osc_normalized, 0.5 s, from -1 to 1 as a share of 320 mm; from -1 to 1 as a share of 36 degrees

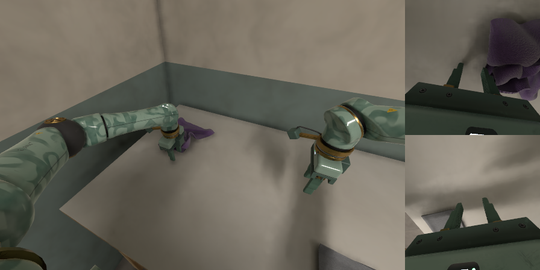R 540 -107 943, 0 0 -100, 100 -1 0, 46. L 562 363 821, 8 0 -100, 100 2 8, 42. Base. Head 26 40. Camera 155 37 1352, 69 34 -64, 44 -90 0

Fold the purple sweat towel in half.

[0.000, 0.000, 0.000, 0.000, 0.000, 0.000, 0.17, 0.035, 0.001, -0.002, 0.000, 0.000, 0.000, 0.24, 0.000, 0.000, 0.000, 0.000, 0.000]
